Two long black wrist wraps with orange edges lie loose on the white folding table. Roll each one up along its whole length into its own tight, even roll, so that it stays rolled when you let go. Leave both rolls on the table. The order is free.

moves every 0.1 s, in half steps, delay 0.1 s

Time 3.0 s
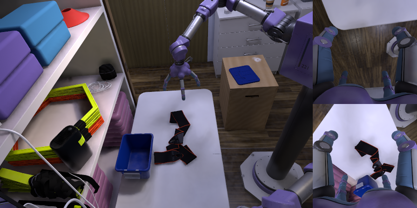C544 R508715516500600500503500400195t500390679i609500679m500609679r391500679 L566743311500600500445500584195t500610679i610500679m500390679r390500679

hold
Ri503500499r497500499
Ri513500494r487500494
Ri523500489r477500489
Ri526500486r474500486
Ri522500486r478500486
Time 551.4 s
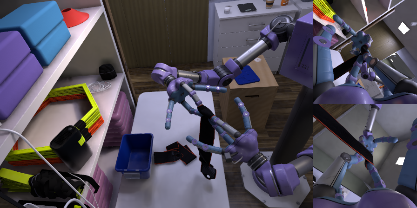C544 R521649398554514417504401486014t500484679i646500658m500517679r355500658 L532647382446483582489404473000t500505681i615500677m504487682r385500677

hold
hold
hold
hold
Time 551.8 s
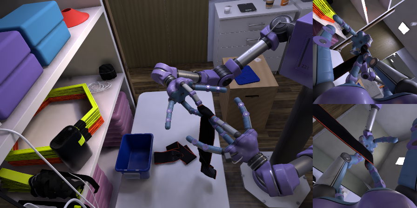C544 R521649398554514417504401486014t500484679i646500658m500517679r355500658 L532647382446483582489404473000t500505681i615500677m504487682r385500677

hold
hold
hold
hold
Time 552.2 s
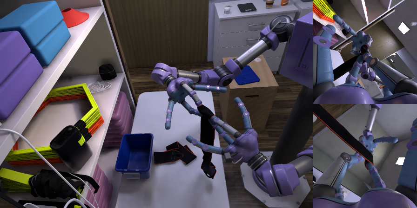C544 R521649398554513417504401486014t500484679i646500658m500517679r355500658 L532647382446483582489404473000t500505681i615500677m504487682r385500677

hold
hold
hold
hold
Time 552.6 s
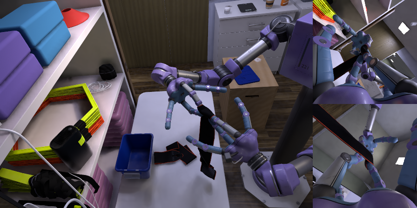C544 R521649398554514417504401486014t500484679i646500658m500517679r355500658 L532647382446483582489404473000t500505681i615500677m504487682r385500677

hold
hold
hold
hold
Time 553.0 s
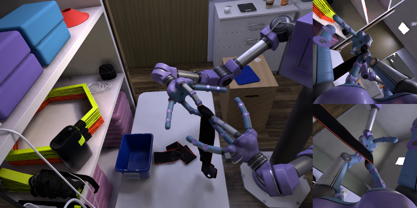C544 R521649398554514417504401486014t500484679i646500658m500517679r355500658 L532647382446483582489404473000t500505681i615500677m504487682r385500677

hold
hold
hold
hold
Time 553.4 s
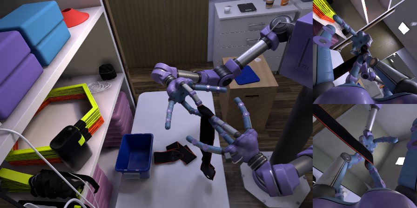C544 R521649398554514417504401486014t500484679i646500658m500517679r355500658 L532647382446483582489404473000t500505681i615500677m504487682r385500677

hold
hold
hold
hold
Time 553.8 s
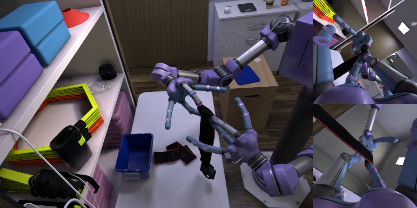C544 R521649398554514417504401486014t500484679i646500658m500517679r355500658 L532647382446483582489404473000t500505681i615500677m504487682r385500677

hold
hold
hold
hold
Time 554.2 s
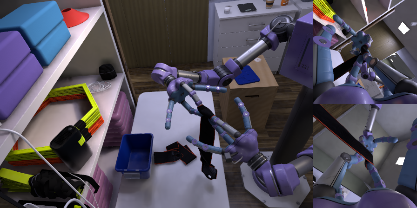C544 R521649398554514417504401486014t500484679i646500658m500517679r355500658 L532647382446483582489404473000t500505681i615500677m504487682r385500677

hold
hold
R500498502498500494500t500504500m500495500
R500498502493502487500
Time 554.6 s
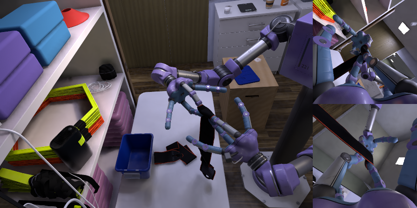C544 R521649398554514417504401486014t500484679i646500658m500517679r355500658 L532647382446483582489404473000t500505681i615500677m504487682r385500677

R498498502491502487500t500505500m500495500
R498498502489500491500t500505500m500494500
R498498502487500493500t500505500m500494500
R498498502489500493500t500505500m500494500
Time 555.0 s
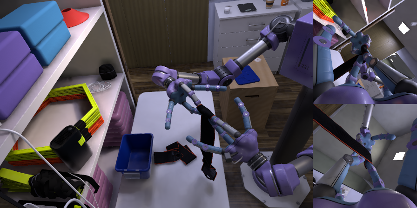C544 R521648399554504416496400492003t500489679i646500658m500511679r355500658 L532647382446483582489404473000t500505681i615500677m504487682r385500677

R498498502494500494500t500506499m500492500
R500498500t500508500m500491499
Rt500506497m500491497
Rt500510494i495500504m500485493r504500504
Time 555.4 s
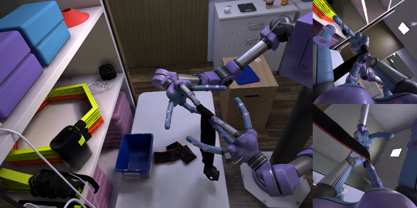C544 R520648399554498416492400498000t500490682i646500658m500509683r355500658 L532647382446483582489404473000t500505681i615500677m504487682r385500677

Rt500512492i492500506m500480491r508500506
Ri492500506m500482491
Ri492500506r508500506
Ri492500506m500484492r508500506
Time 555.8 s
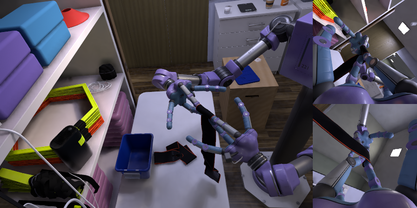C544 R521648399554498416492400498000t500489682i640500662m500507682r360500662 L532647382446483582489404473000t500505681i615500677m504487682r385500677

Ri492500505r508500505
Ri492500505r508500505
Ri492500505r508500505
Ri492500504r508500505
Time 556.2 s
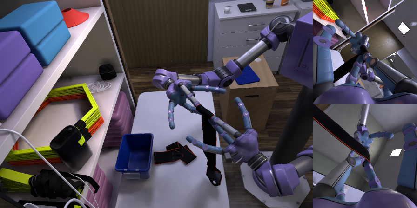C544 R521648399554498416492400498000t500489682i630500669m500507682r371500670 L532647382446483582489404473000t500505681i615500677m504487682r385500677

Ri492500504r509500505
Ri493500504r508500504
Rr506500503
Ri496500503r504500502
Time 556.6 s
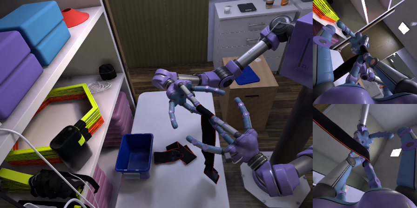C544 R521648399554498416492400498000t500489682i621500674m500507682r380500675 L532647382446483582489404473000t500505681i615500677m504487682r385500677

Ri496500502
hold
hold
Rr501500500
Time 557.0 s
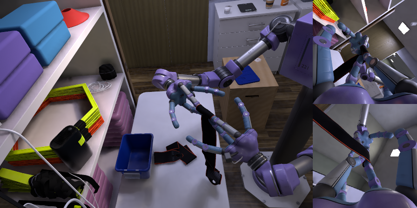C544 R521648399554498416492400498000t500489682i616500677m500507682r384500677 L532647382446483582489404473000t500505681i615500677m504487682r385500677

hold
hold
hold
hold
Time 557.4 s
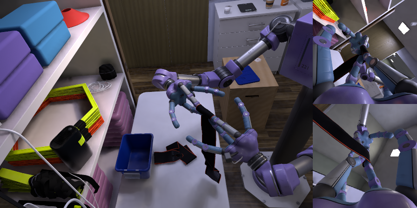C544 R521648399554498416492400498000t500489682i615500677m500507682r385500677 L532647382446483582489404473000t500505681i615500677m504487682r385500677

hold
hold
hold
hold
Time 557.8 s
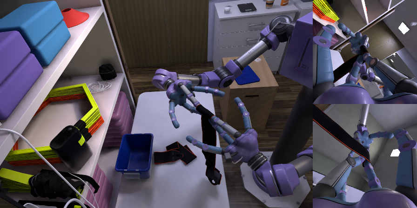C544 R521648399554498416492400498000t500489682i615500677m500507682r385500677 L532647382446483582489404473000t500505681i615500677m504487682r385500677

hold
hold
hold
hold
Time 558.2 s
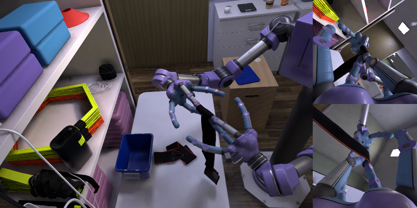C544 R521648399554498416492400498000t500489682i615500677m500507682r385500677 L532647382446483582489404473000t500505681i615500677m504487682r385500677

hold
hold
hold
hold
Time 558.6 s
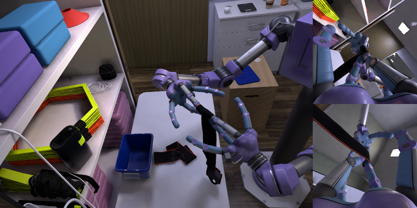C544 R521648399554498416492400498000t500489682i615500677m500507682r385500677 L532647382446483582489404473000t500505681i615500677m504487682r385500677

hold
hold
hold
hold
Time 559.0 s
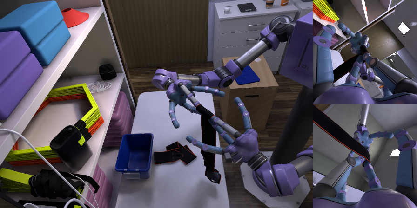C544 R521648399554498416492400498000t500489682i615500677m500507682r385500677 L532647382446483582489404473000t500505681i615500677m504487682r385500677

hold
hold
hold
hold
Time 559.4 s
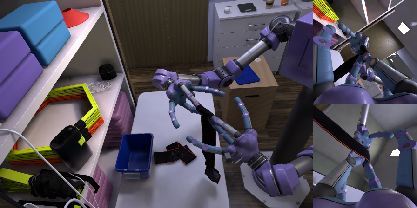C544 R521648399554498416492400498000t500489682i615500677m500507682r385500677 L532647382446483582489404473000t500505681i615500677m504487682r385500677

hold
R502498500517500483500
R502498502533500465500
R504494504546502452500
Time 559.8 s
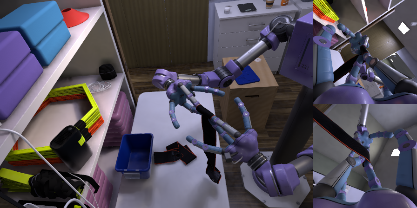C544 R521648399554499416487401493000t500489682i615500677m500507682r385500677 L531647382446483582489404473000t500505681i615500677m504487682r385500677

R504494504556504443500
R504492504558506441500 Lt500491496i503500499m496516491r497500499
R502492502558508441500 Lt500501498i513500493m496506494r486500493
R502492502556508441500 Lt500512499i525500485m496495497r479500488
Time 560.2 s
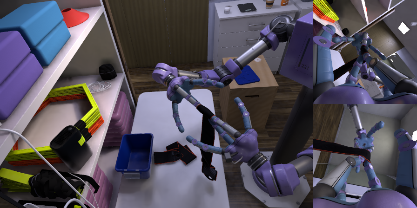C544 R522647400554510416451422460000t500489682i615500677m501506682r385500677 L532647382446483582489404473000t500505681i616500677m504487682r384500677

R504492502555510437500 Lt500515498m496491498r483500490
R504494500553514432500 Lt500511496i515500489m497489499r484500489
R502492500551516430500 L500502500t500511498i510500492m499493500r488500490
R500494500547516432500 L500504502
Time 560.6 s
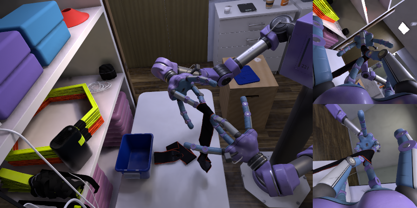C544 R522646400554518418422473443000t500489682i615500677m502506682r385500677 L532647382446483582489404473017t500517679i640500663m500481679r363500665

R500496500538514443500 L500506502t500503501i504500497
R500496498529510456500 L500506504m500501499
R500496498523508462500 L500506504496500502500t500496499i497500503m500506497r497500497
R500496498521508464500 L498508502489498509500t500494497i493500506m500510495r501500501
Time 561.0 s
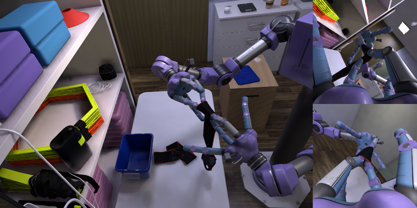C544 R522645400553519418416524451000t500489682i615500677m502506682r385500677 L532648383446483582489404473025t500523678i646500657m500478678r360500662

R500498500519508464500 L496506498470496522500i493500506r505500504
R500500500517506465500 L494504494449496536500i492500506m500505498r506500505
R498500500517506465500 L491498491432496552500t500499500i492500506m500501500r507500505
R498498498517506465500 L491494489423498562500t500505503i507500494m500491505r494500495
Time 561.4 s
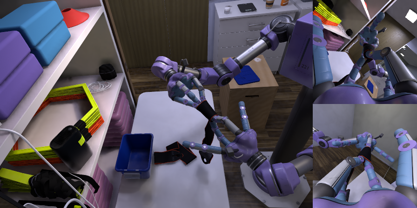C544 R522644400553517417422549460000t500489682i615500677m502506682r385500677 L531649383446489584501401488011t500517676i640500663m500487674r364500666

R498498498517506465500 L489492487419502569500
R498498498517506467500 L487488487420508575500r491500492
R498500500515506467500 L487486491426514578500t500501501r492500493
R498500500516504469500 L490482497432516580500
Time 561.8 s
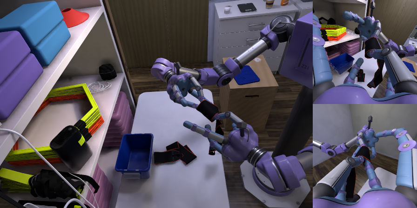C544 R522644399554514417439575473000t500489682i615500677m503506682r385500677 L528649380446513583552428545023t500522678i645500659m500479679r360500663

R498500500514504469500 L492482499438516581500
R498498498514504471500 L494482500442518581500
R498500498516504471500 L498482502446520580500
R498500498516504471500 L500480506446520582500
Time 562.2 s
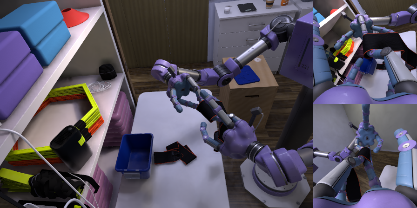C544 R521643399554510416458589483000t500489682i615500677m503506682r385500677 L527645379446520582583495556023t500522679i646500658m500479679r355500658

R500500500514502471500 L505482508446518582500
R500500500508502479500 L507484508448518582500
R498500498505502488500 L509488507448518582500
R498500500505502490500 L511490509448518584500
